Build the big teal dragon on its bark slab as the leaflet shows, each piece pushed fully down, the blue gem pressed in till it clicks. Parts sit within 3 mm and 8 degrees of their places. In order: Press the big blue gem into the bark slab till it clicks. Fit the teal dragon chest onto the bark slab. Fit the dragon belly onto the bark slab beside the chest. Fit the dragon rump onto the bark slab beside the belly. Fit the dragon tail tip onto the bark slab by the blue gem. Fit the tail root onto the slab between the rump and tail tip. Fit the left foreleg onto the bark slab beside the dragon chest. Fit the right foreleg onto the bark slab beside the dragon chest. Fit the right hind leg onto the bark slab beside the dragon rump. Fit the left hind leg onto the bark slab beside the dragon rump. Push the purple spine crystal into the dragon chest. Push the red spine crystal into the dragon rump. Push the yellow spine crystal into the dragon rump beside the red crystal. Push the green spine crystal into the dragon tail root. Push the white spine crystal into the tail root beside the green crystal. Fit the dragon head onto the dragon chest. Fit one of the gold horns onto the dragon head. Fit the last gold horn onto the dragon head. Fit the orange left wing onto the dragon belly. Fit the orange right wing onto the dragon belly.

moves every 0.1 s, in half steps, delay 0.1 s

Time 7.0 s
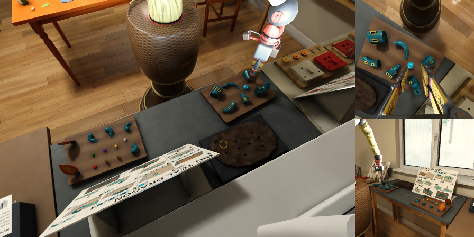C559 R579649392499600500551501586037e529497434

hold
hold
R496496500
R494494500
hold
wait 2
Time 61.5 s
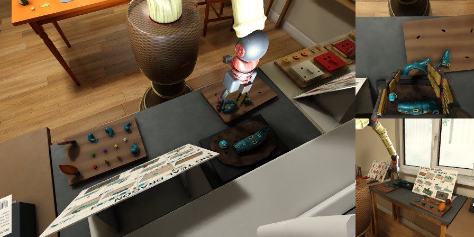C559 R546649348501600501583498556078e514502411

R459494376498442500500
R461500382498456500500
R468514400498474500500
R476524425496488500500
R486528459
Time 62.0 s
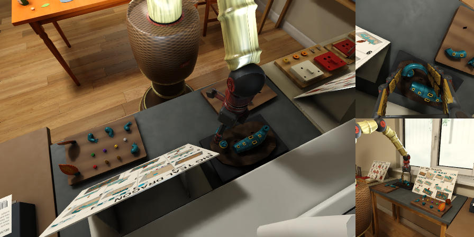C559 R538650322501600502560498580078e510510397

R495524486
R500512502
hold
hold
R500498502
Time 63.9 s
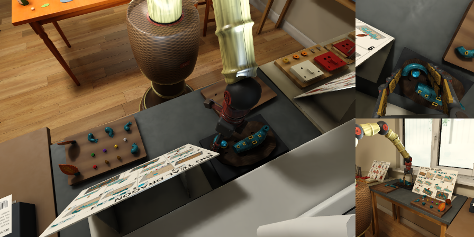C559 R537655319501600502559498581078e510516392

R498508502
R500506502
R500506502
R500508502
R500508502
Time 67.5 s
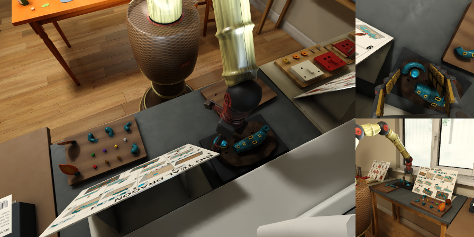C559 R538651320501600503558496581088e510513394

R532428566492548506460
R536456576493578510460
R534476566493592514500
R527488555495594516500
R523494547495596516460
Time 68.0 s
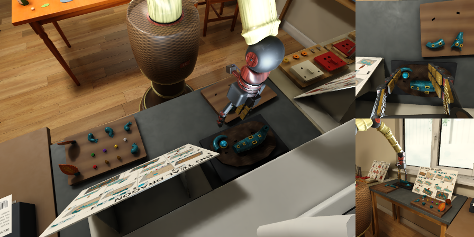C559 R546640335493600498592507540079e514503407

R519496547497596516464
R521496551501596516500
R525502561505592516500
R534516572505584514500
R534534576505566510500
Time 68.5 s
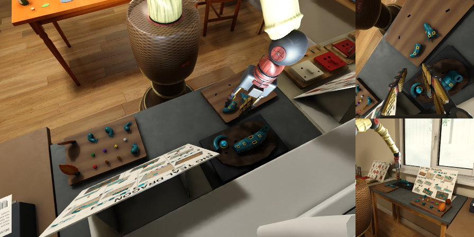C559 R554641350480598510586522454042e523505410

R526550563504536506500
R516552539
R507542516
R500526506500500498500
hold
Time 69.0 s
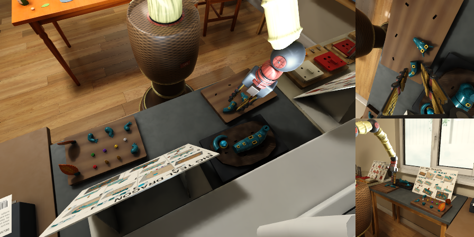C559 R558652359479597515577526442039e529510409

hold
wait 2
R498498500
hold
R496498500
R494498498
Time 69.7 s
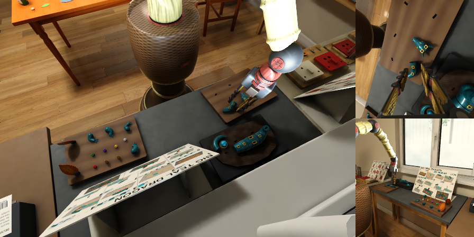C559 R558653359480597515577525442039e529510408

hold
hold
hold
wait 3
R496504502
R494512504
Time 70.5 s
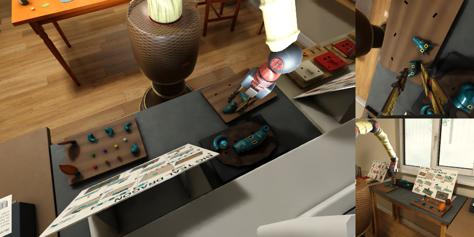C559 R558653359480597515577525442039e529511408

R492522506
R492524506
R492522506
R492512504
R494504502
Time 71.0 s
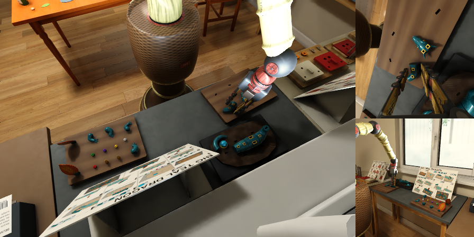C559 R556659360480597515577525442039e529513407

hold
hold
R498498500500500500477
hold
hold
hold
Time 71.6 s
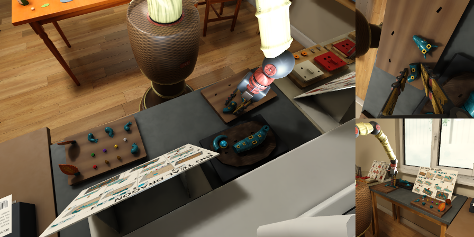C559 R556660360480597515577525442036e529514406

hold
hold
hold
hold
hold
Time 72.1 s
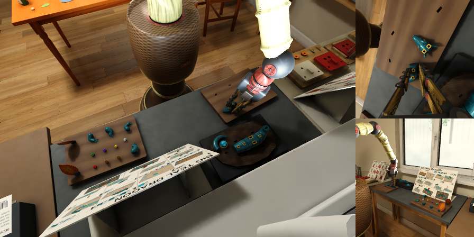C559 R556660360480597515577525442024e529514406

hold
hold
R498492500
R498484500
R498476500
R498474500
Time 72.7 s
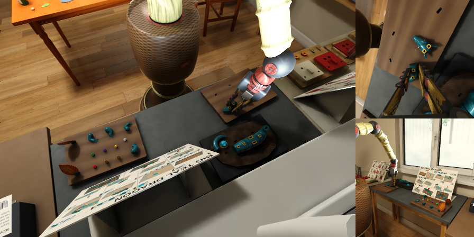C559 R556658360480597515577525442024e529513407

R498480500
hold
hold
hold
R498480496
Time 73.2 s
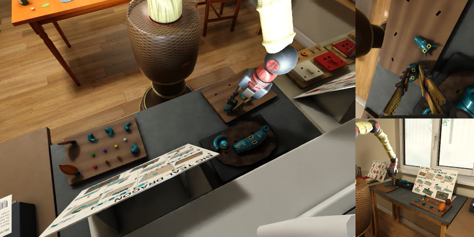C559 R556656360480597515577525442024e528511408

R495462488
R488444459500506500500
R478442427500512500500
R472452395502530500500
R469466382500546500500
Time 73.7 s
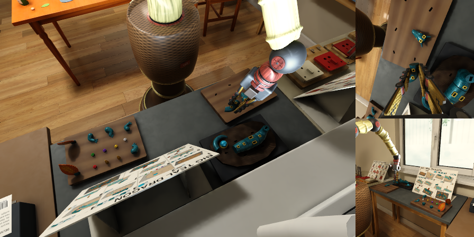C559 R554645350481597516574525437024e525508407

R467480378500560500500
R469486378498566500500
R467496380498556500500
R470508386498542500500
R477530413498522500500
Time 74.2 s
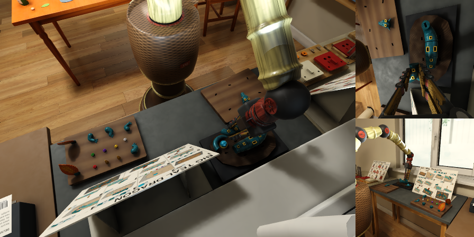C559 R545642316492597525533526409024e517524385

R485544443
R493542474
R498528492
R500512504
R500504504498500500500
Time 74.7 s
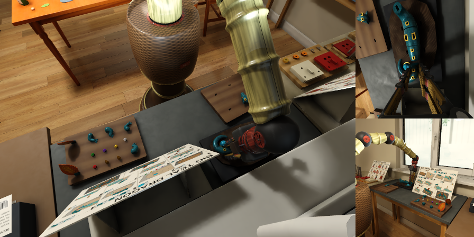C559 R543651308492597524530526408024e516534379

hold
hold
hold
hold
R500494504
R502494506
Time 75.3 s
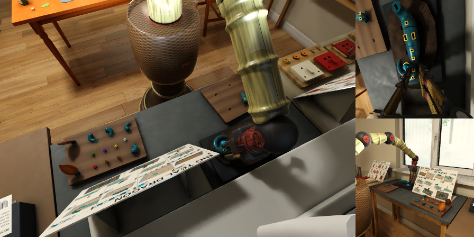C559 R543652308492597524529525408024e516534379

R502494506
hold
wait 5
R500496504500502500500
R504498504502504502500
R504502504502504502500
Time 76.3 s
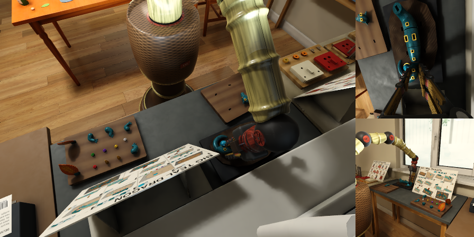C559 R544651308493597524529525408024e517534379

R504506502
R500506502
R500506502
R498506502
R500508502
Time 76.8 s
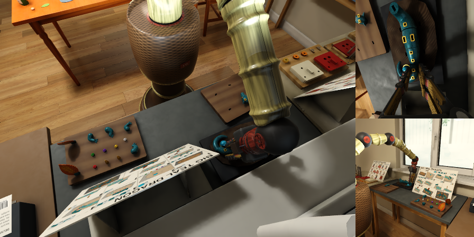C559 R544654308492596525527526407024e517536378

R500508502
R500508504
R498506504
R498506504
R498508502
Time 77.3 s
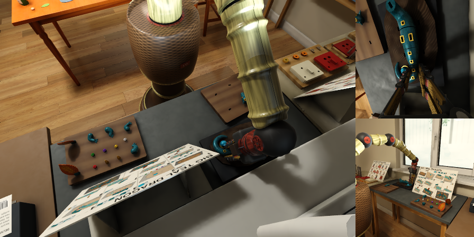C559 R544656308492596525527526407024e518537377

R500508502
R500512502
R500498502
hold
hold
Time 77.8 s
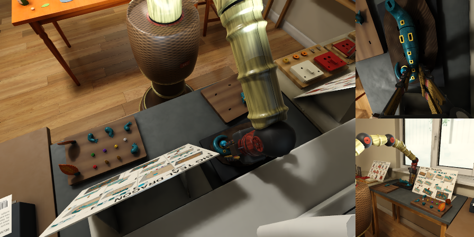C559 R544657308492596525527526407024e518539377

hold
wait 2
R498498504500500500510
R498498504500500500505
hold
hold
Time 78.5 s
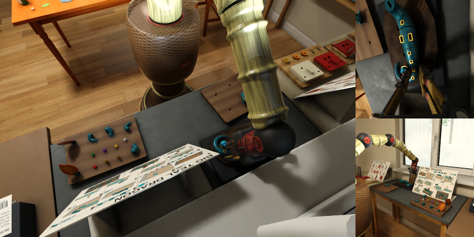C559 R544657308492596525527526407029e518538377

R500492502
R500476498
R494452498500500500507
R473424518498496498500
R448420545496490498500
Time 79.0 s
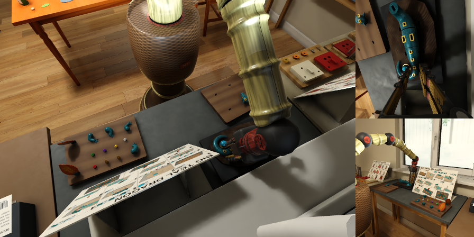C559 R544651308492596525527526407029e517536378

R426438572494478498500
R413468591494468498500
R401488596492456496500
R395494588488444493500
R384496579485432491500
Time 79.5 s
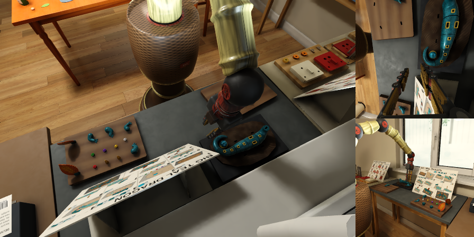C559 R523641327490598516551519416036e507511394

R378496567487426489500
R379494549489422487500
R382494535489424485500
R381496523491428484500
R381496515495430484500
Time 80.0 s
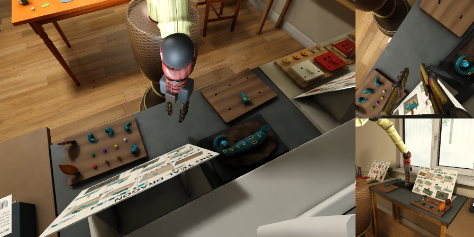C559 R493641340498600499593501464036e489496411

R376496509497434486500
R368496505499442486500
R364500506499450488500
R364510504500458492500
R382528505500470496500
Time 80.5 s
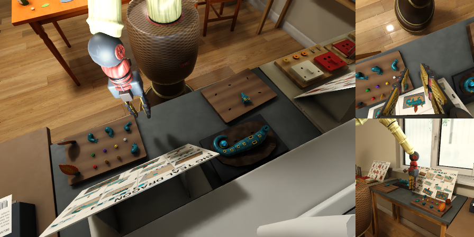C559 R460641342513599499598487514036e470496412

R410546505502484498500
R446552503
R476542503
R494524502498500504500
R500508502
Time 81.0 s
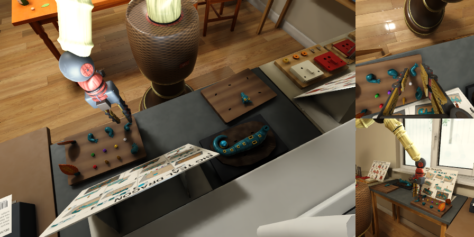C559 R443652342515599502596485524036e457504406

hold
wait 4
R502496502
hold
hold
hold
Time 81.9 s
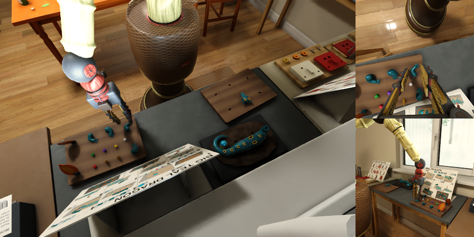C559 R443653342514599501596486524036e457505405

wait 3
R498504496
R496512492
R498524494
R502530500
R504526502
R504516502
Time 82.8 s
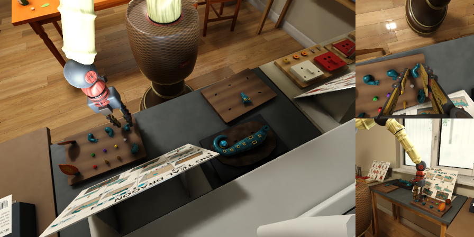C559 R442658340514599501596486524036e456508402

hold
R502500504
hold
R500496502500500500482
R500496502
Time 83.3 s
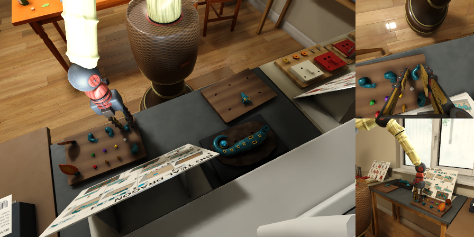C559 R443660340514599501596486524036e456510401

hold
hold
hold
hold
hold
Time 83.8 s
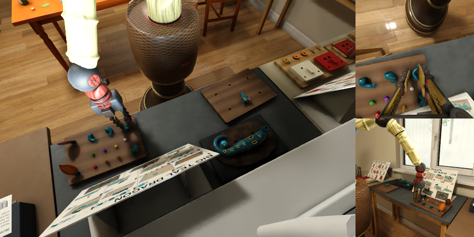C559 R443660340514599501596486524024e456510401

hold
R500496502500500500494
R500490502
R500484502
R500476502
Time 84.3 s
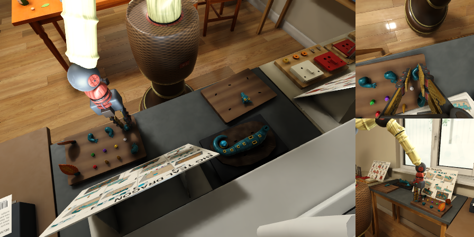C559 R443660340514599501596486524023e456510401

R500474502
R502480502
hold
hold
hold
